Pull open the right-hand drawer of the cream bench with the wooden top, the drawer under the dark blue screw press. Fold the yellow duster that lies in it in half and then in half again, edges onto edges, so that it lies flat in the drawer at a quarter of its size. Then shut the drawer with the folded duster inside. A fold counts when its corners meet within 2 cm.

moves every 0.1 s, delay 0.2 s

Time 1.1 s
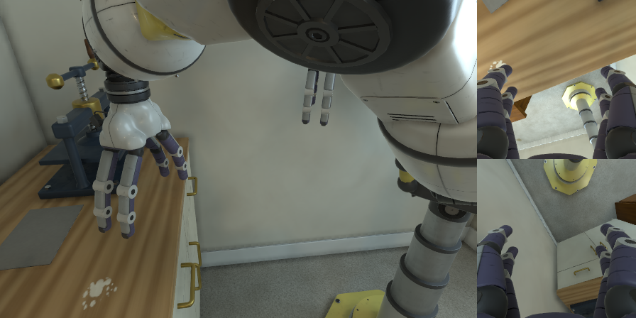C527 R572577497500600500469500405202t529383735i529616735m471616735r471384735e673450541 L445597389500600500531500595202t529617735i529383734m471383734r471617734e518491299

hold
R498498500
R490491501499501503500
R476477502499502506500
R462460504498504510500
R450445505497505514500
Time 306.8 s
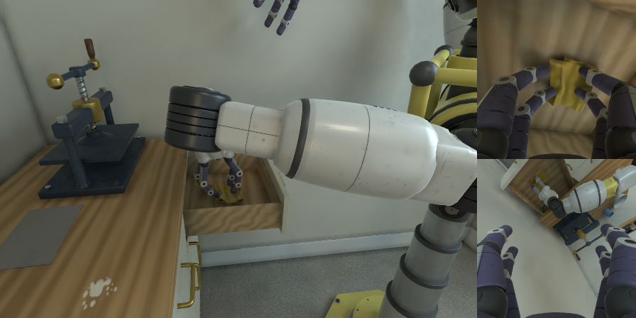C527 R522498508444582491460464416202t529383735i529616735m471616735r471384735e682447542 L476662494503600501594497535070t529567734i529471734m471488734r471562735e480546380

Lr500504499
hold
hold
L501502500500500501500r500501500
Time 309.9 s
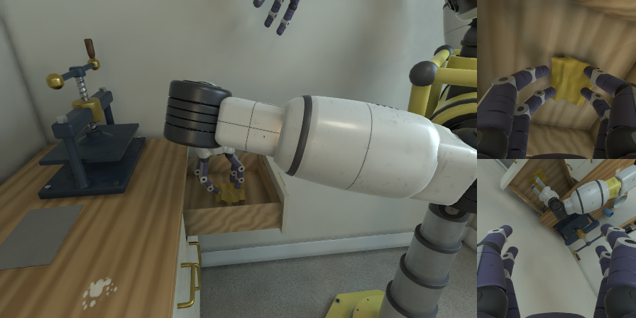C527 R522498508444582491460464416202t529383735i529616735m471616735r471384735e682447542 L476657493502600501594498535078t529573734i529469733m471486734r471575734e481543379

Lt500492500m500498500r500494500
Lt500493500i500496500m500498500r500494500
Lt500494500i500496500m500498500r500494500
Lt500494500m500498500r500494500
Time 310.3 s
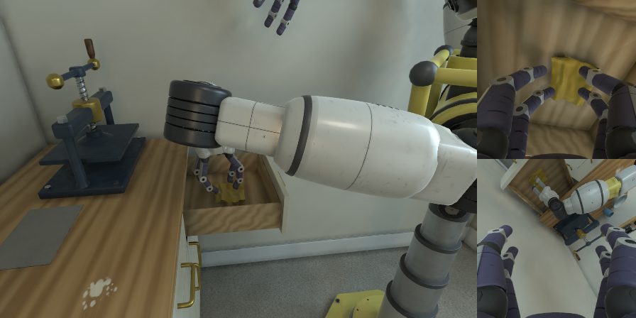C527 R522498508444582491460464416202t529383735i529616735m471616735r471384735e682447542 L476657493502600501594498535072t529562734i529465734m471484734r471569734e481543379

Lt500494500m500497500r500495500
Lt500495500m500497500r500495500
Lt500496500m500497500r500495500
L500500501500501500500m500496500r500496500
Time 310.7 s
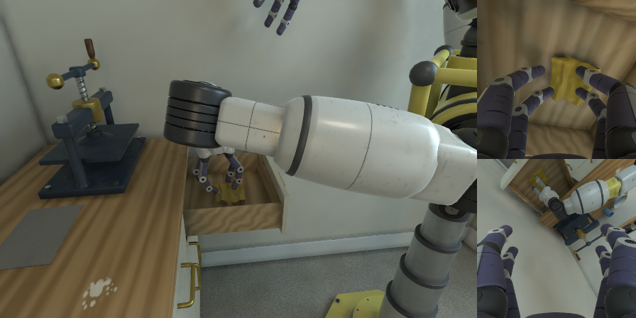C527 R522498508444582491460464416202t529383735i529616735m471616735r471384735e682447542 L476657493502600501594498535068t529555734i529461734m471481734r471562734e481543379

L502500503500504500500m500497501r500496500
L505500505500508499500r500496500
L507500506500511499500r500496500
L507500506500511499500r500496500
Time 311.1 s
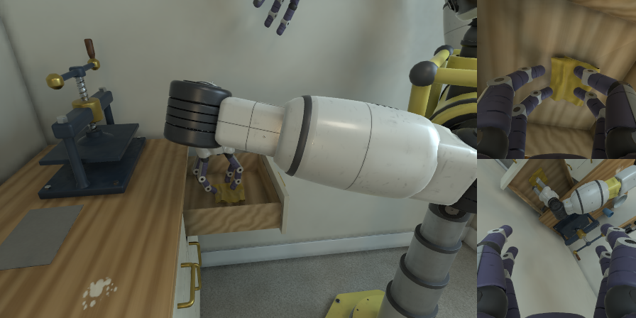C527 R522498508444582491460464416202t529383735i529616735m471616735r471384735e682447542 L477657495502600501596498529065t529552734i529461734m471477735r471557734e481544380

L507500506500511499500r500496500
L506500505500509499500
L504500503
hold
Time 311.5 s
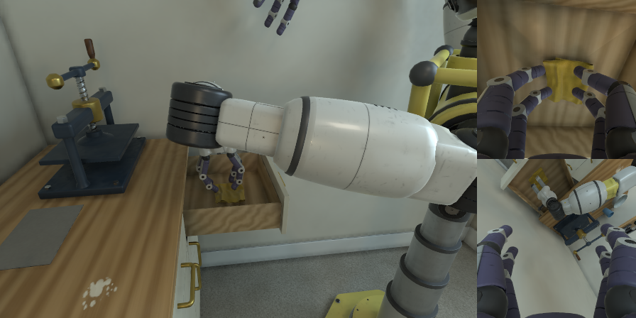C527 R522498508444582491460464416202t529383735i529616735m471616735r471384735e682447542 L479657497504600500599496515065t529552734i529461734m471477735r471553735e481545382

hold
hold
L500504500499500499500
L501508501
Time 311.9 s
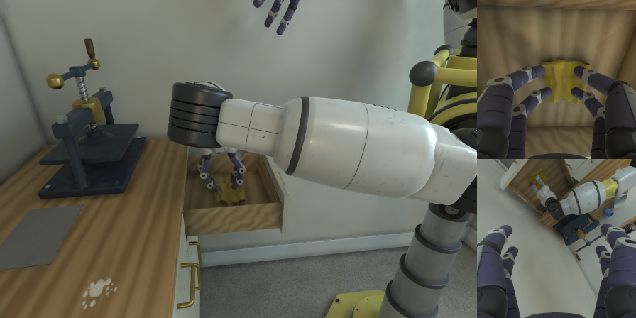C527 R522498508444582491460464416202t529383735i529616735m471616735r471384735e682447542 L480657497504600500599496513065t529552734i529461734m471477735r471552735e481545383

L501510501498500499500
L500509500e501502505
L500506500e501499504
L500504500
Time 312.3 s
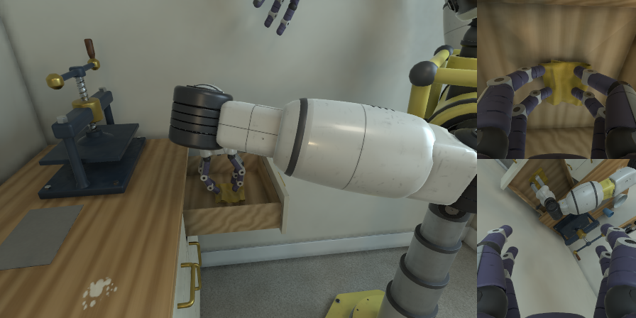C527 R521498508444582491460464416202t529383735i529616735m471616735r471384735e682447542 L480661497505600498599495513065t529552734i529461734m471477735r471552735e481547385

L500504500
L500504500
hold
hold
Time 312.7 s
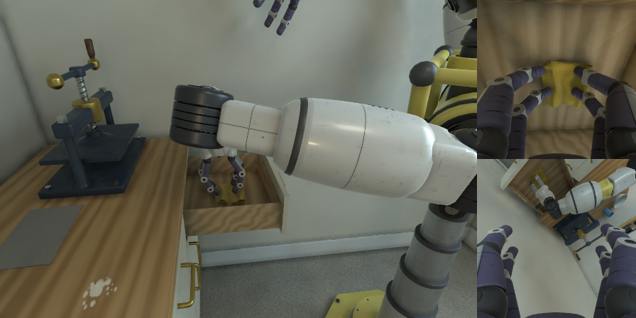C527 R522498508444582491460464416202t529383735i529616735m471616735r471384735e682447542 L480662497505600498599495513065t529552734i529462734m471478735r471552735e481547385

Li500502501
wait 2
Li500502501
Li500502501
Li500502501
Li500502501
Li500502501
Li500502501
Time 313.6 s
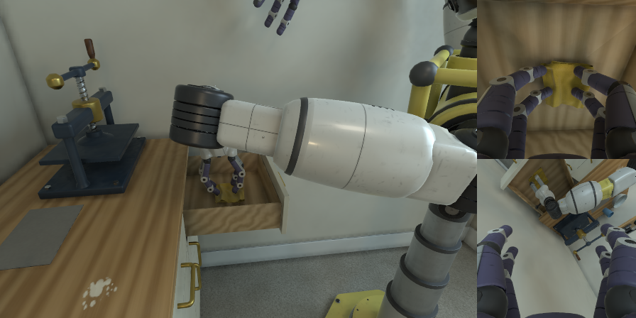C527 R522498508444582491460464416202t529383735i529616735m471616735r471384735e682447542 L480662497504600498599496513060t529552734i529466735m471478735r471552735e481546385

L501503500i500503500
Li500503500
Li500503500
Li500503500
Li500503500
Li500503500
Li500503500
Li500503500
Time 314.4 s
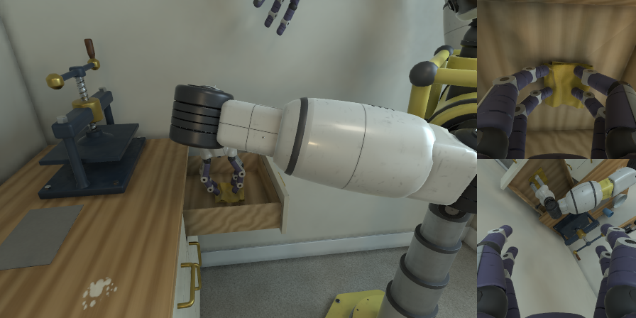C527 R522498508444582491460464416202t529383735i529616735m471616735r471384735e682447542 L480662497504600498599496513055t529552734i529471735m471478735r471552735e481547385

Li500503500
Li500503500
Li500503500
L501501500
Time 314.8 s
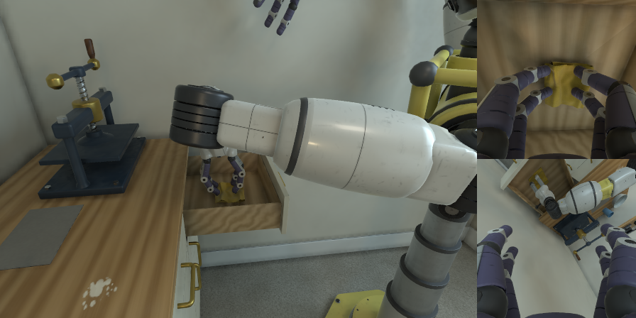C527 R522498508444582491460464416202t529383735i529616735m471616735r471384735e682447542 L480662497505600498599496513052t529552734i529475735m471478735r471552735e481547385

hold
hold
Li500502500
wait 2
Li500502500
Li500502500
